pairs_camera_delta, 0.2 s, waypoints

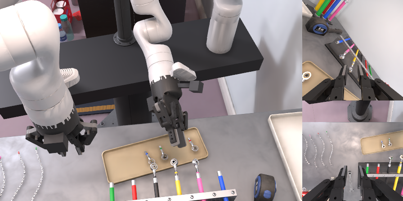R -165 94 659, 1 57 82, 99 -9 5, 27. L 62 86 773, 19 90 -39, -57 -22 -79, 25. Camera 1609, -1 -57 -82

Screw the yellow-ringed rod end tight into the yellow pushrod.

R: position x=+1 y=+0 z=+1 rotation rx=+0.1 ry=-0.1 rz=+0.0 | L: position x=-10 y=+34 z=+8 rotation rx=-3.0 ry=-1.6 rz=+4.8
